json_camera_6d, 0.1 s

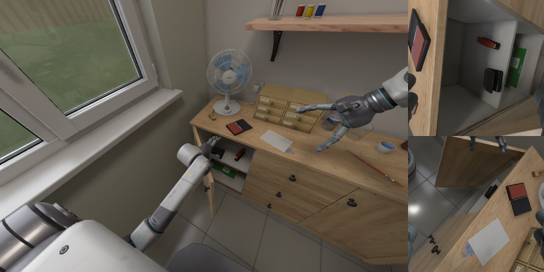R 372 -27 477, -44 38 81, -21 -92 32, 126, tips 0 -75 146, 12 74 147, -12 74 147. L 57 81 741, 49 2 87, -22 97 10, 126, tips 0 75 146, 12 -74 147, -12 -74 147. Camera 1403, -6 -70 -71
{"right": {"position": [0.372, -0.027, 0.477], "rotation": [-0.875, 0.032, -0.483, -0.212, -0.923, 0.322], "gripper": 0.126, "thumb": [0.000, -0.075, 0.146], "index": [0.012, 0.074, 0.147], "middle": [-0.012, 0.074, 0.147]}, "left": {"position": [0.057, 0.081, 0.741], "rotation": [0.842, 0.240, -0.483, -0.219, 0.971, 0.100], "gripper": 0.126, "thumb": [0.000, 0.075, 0.146], "index": [0.012, -0.074, 0.147], "middle": [-0.012, -0.074, 0.147]}}

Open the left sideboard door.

{"right": {"position": [0.402, -0.037, 0.489], "rotation": [-0.876, -0.142, -0.462, 0.002, -0.957, 0.290], "gripper": 0.126, "thumb": [0.000, -0.075, 0.146], "index": [0.012, 0.074, 0.147], "middle": [-0.012, 0.074, 0.147]}, "left": {"position": [0.010, 0.095, 0.731], "rotation": [0.867, 0.228, -0.443, -0.204, 0.974, 0.100], "gripper": 0.126, "thumb": [0.000, 0.075, 0.145], "index": [0.012, -0.074, 0.147], "middle": [-0.012, -0.074, 0.147]}}
